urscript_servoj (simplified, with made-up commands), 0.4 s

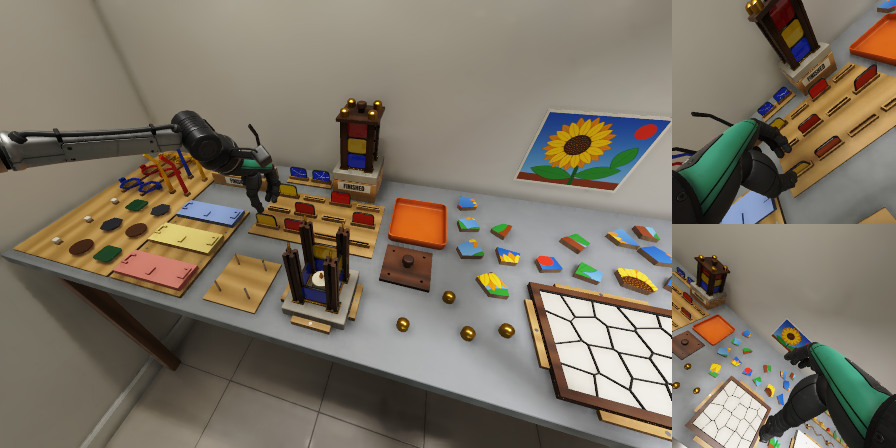R joints 127 80 -66 109 -87 104 -151, 408 -364 418, 1 0 -100, 100 -1 1, 96, tips 15 -12 123, 21 106 124, 4 106 125, -13 107 122, -28 104 102. L joints 117 55 -119 94 81 -43 31, 612 253 89, -3 1 -100, -97 22 3, 27, tips 15 -26 125, 24 -68 125, 7 -67 125, -10 -40 66, -22 -39 59. Torso joints 209. Base. Head 9 33. Camera 160 14 463, 72 13 -68, 15 -99 -2
right: servoj([2.2229, 1.4035, -1.1546, 1.9029, -1.5186, 1.8192, -2.6345])
right: rq_move(0)
right: set_thumb([0.015, -0.012, 0.123])
right: set_index([0.021, 0.106, 0.124])
right: set_middle([0.004, 0.106, 0.125])
right: set_ring([-0.013, 0.107, 0.122])
right: set_little([-0.028, 0.104, 0.102])
left: servoj([2.0416, 0.9656, -2.0734, 1.6326, 1.4183, -0.7577, 0.5450])
left: rq_move(183)
left: set_thumb([0.015, -0.026, 0.125])
left: set_index([0.024, -0.068, 0.125])
left: set_middle([0.007, -0.067, 0.125])
left: set_ring([-0.010, -0.040, 0.066])
left: set_little([-0.022, -0.039, 0.059])
set_torso([0.209])
set_base([0.000, 0.000, 0.0000])
set_head([0.1509, 0.5806])

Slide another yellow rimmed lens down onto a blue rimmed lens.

right: servoj([2.2242, 1.4030, -1.1538, 1.9026, -1.5183, 1.8208, -2.6342])
left: servoj([2.0116, 0.9806, -2.0952, 1.6422, 1.2828, -0.7177, 0.6972])
left: rq_move(182)
left: set_ring([-0.010, -0.040, 0.065])
left: set_little([-0.021, -0.040, 0.059])
set_base([0.000, 0.000, 0.0001])
